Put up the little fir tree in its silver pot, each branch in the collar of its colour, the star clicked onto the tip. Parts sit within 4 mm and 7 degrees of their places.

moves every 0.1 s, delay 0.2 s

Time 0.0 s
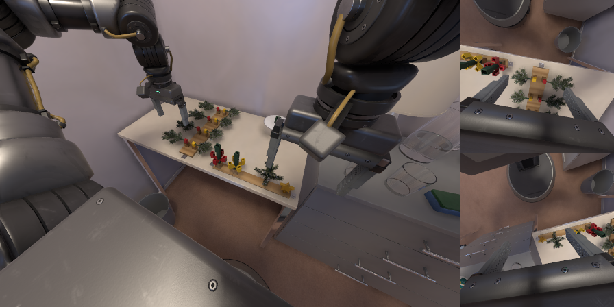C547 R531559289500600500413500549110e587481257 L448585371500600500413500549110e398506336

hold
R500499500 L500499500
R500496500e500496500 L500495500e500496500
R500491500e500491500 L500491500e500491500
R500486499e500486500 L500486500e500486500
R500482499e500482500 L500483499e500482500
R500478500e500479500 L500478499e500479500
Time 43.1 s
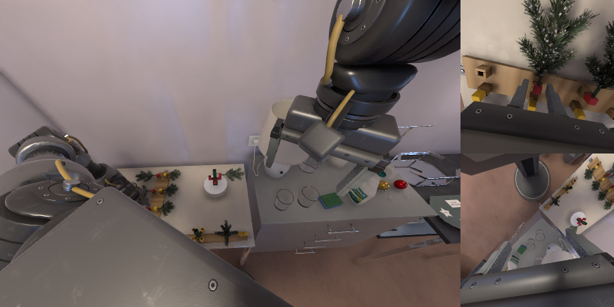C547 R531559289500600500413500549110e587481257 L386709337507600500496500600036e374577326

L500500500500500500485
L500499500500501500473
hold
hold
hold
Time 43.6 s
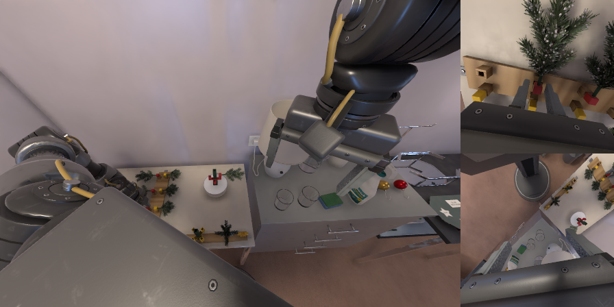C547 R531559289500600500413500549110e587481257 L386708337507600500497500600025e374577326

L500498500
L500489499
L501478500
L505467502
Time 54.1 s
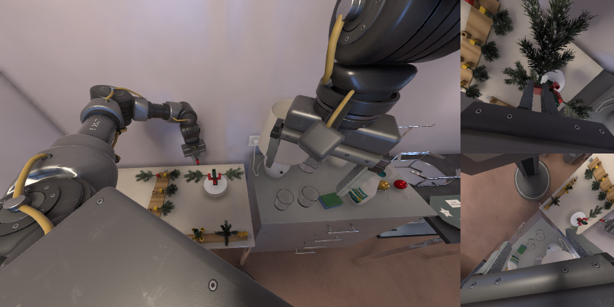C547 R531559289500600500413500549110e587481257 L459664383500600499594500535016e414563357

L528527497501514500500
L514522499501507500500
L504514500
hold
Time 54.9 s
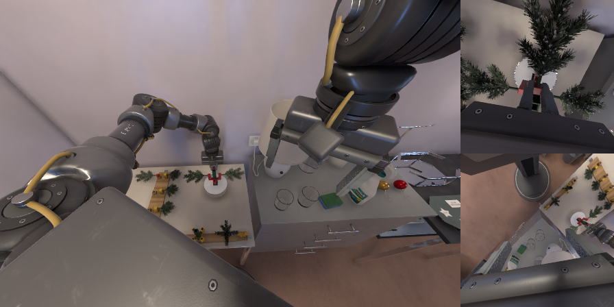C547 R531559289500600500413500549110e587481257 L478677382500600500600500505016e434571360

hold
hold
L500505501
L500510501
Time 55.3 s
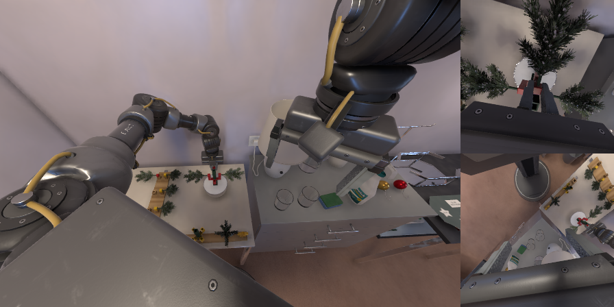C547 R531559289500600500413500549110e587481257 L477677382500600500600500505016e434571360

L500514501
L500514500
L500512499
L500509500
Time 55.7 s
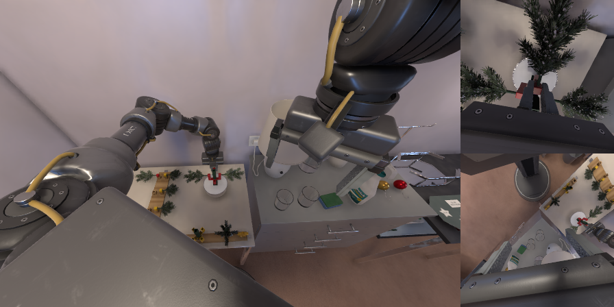C547 R531559289500600500413500549110e587481257 L477681382500600500600500505016e435574359

L500505500
hold
hold
hold
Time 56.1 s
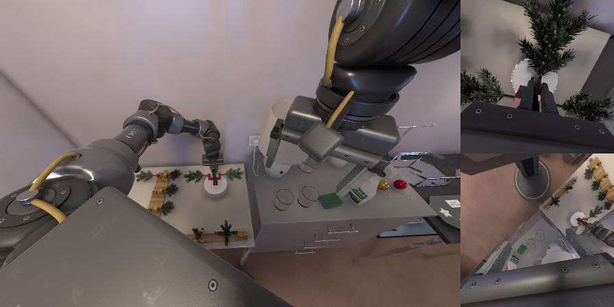C547 R531559289500600500413500549110e587481257 L478684382500600500600500505016e436576359

L500501500500500500520
L500500500
hold
L500498500
hold
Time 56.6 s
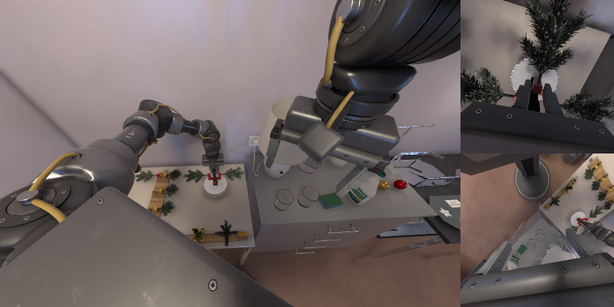C547 R531559289500600500413500549110e587481257 L478684382500600500600500505026e436576359

L500496499
L499487499500501500500
L495477500500503500500
L478470503500511500500
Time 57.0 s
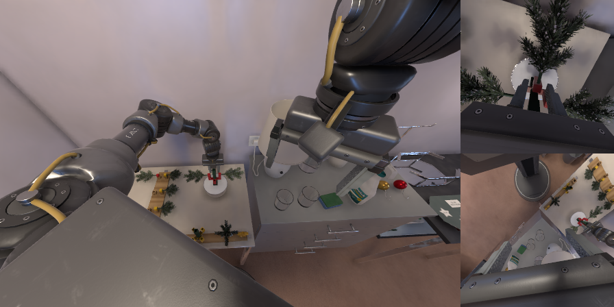C547 R531559289500600500413500549110e587481257 L478684382500600500600500505036e436576359

L459470504500519500500
L445472505500526500500
L439475505500529500500
L437480506499530500500e454476487
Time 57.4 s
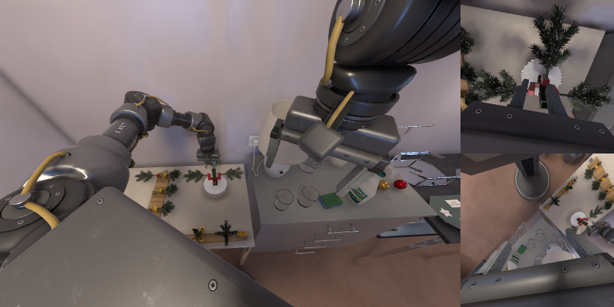C547 R531559289500600500413500549110e586481257 L469674383500600501600500491036e426568359

L437485506499531500500e458479485
L438495506500531500500e461491484
L437504505500531500500e463502482
L437516505500531501500e471508483
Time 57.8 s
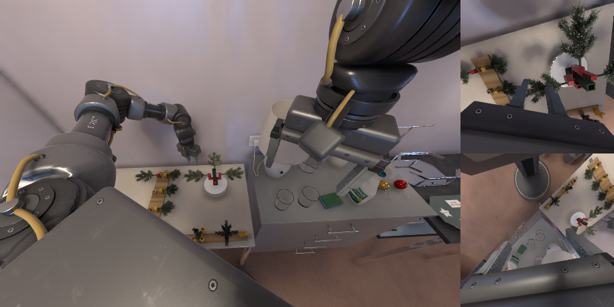C547 R531559289500600500413500549110e587481257 L446665386500600500588500453036e408558355

L439524506500530500500e478516486
L443533505500528500500
L447537505500526500500
L450540505501525501500e501527497
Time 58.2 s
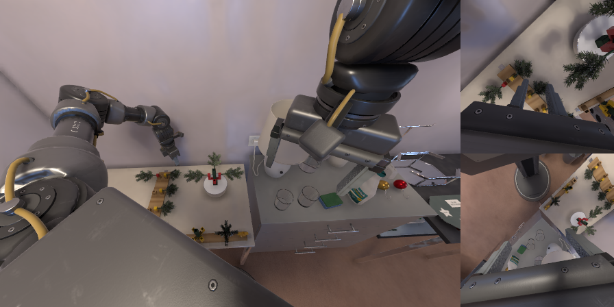C547 R531559289500600500413500549110e587481257 L421670389500600500561500421036e396561349

L452542505501524500500e505533496
L454542504501523500500e510539498
L457542504501521500500e517544498
L464541504501518500500
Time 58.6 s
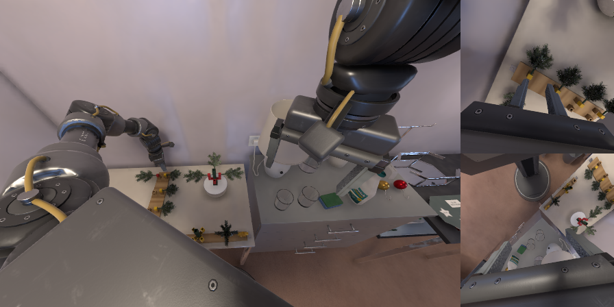C547 R531559289500600500413500549110e587481257 L403684390500600500535500406036e395572346

L472538503500514501500
L485532502500508501500
L495526501
L501516500e516531488
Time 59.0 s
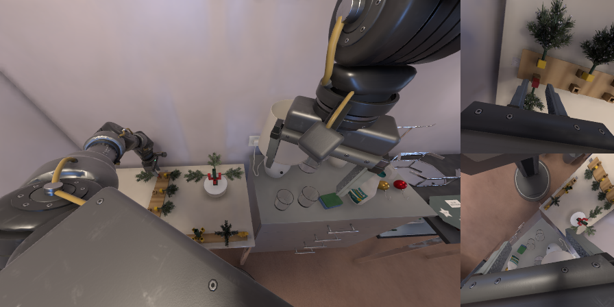C547 R531559289500600500413500549110e587481257 L386702392500600500506500400036e404591345

L502506499501500500500e504510496
Le498498501
hold
hold
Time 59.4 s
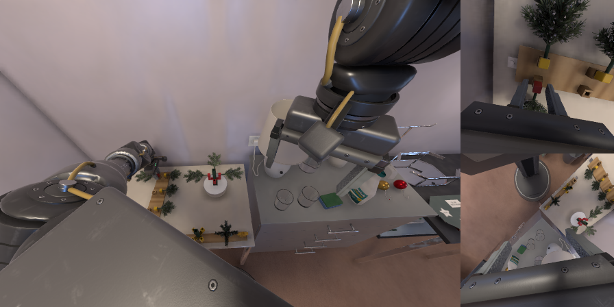C547 R531559289500600500413500549110e587481257 L384709393500600500504500400036e411604340

hold
L501500501500500500485
L501500500500500500473
hold
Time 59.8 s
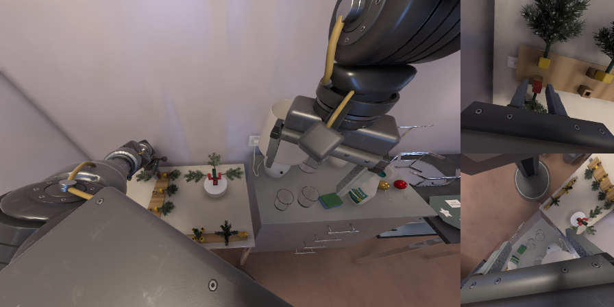C547 R531559289500600500413500549110e587481257 L384709392500600500504500400036e412604340

hold
hold
L499498501
L499489501
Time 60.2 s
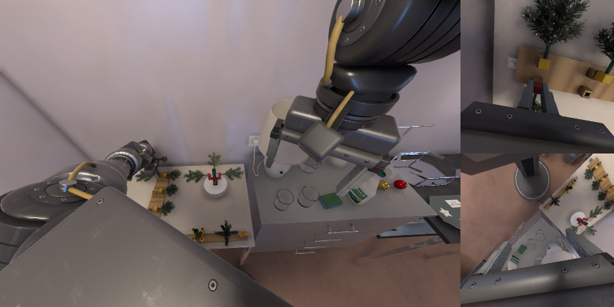C547 R531559289500600500413500549110e587481257 L384709393500600500504500400015e412605340

L500478500
L503466499500499500500
L509459498500496500500
L520453494500491500500
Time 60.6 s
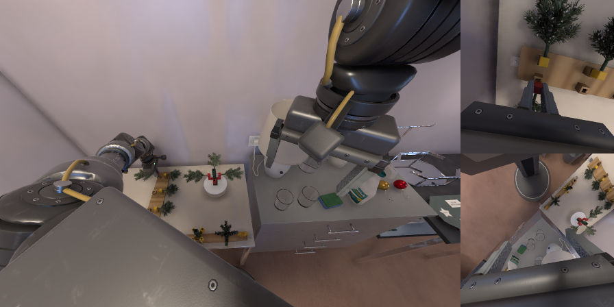C547 R531559289500600500413500549110e587481257 L384704393500600500504500400015e408598343

L532450491499486500500
L542451489499481501500
L547455488499478501500
L550460487499476501500
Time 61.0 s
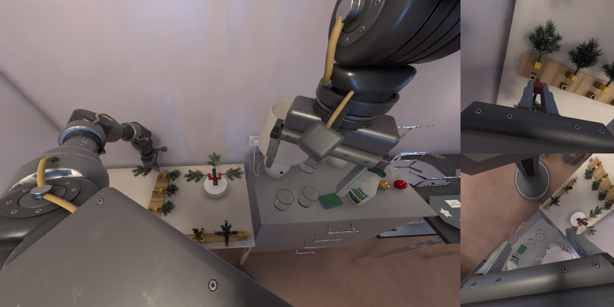C547 R531559289500600500413500549110e587481257 L393686390499600501518501402015e393575344

L552464487499474500500e498481502
L555468486498473501500
L556471485498473501500
L559475485498472501500
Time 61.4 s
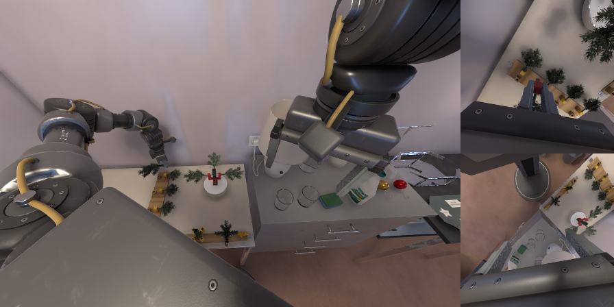C547 R531559289500600500413500549110e587481257 L412670385498600500549501413015e388565343

L561480485499471501500
L562487484499470501500
L563493484498470500500
L562501484498470500500
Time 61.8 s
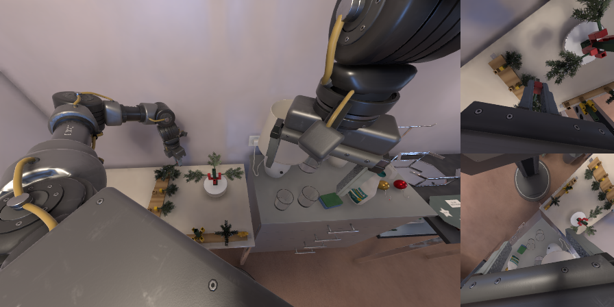C547 R531559289500600500413500549110e587481257 L435661379497600498578501437015e394562347

L562506484498470500500e542511518
L559512485499471500500e543512516
L556518486499473500500
L547526488499477500500
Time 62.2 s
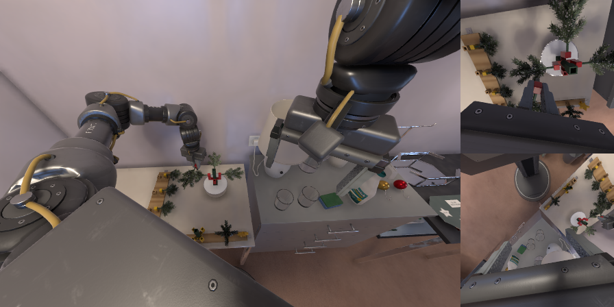C547 R531559289500600500413500549110e587481257 L460661372499600495596500473015e408566354

L537531491499482500500
L522531494500489500500
L510526497500495500500
L502515499
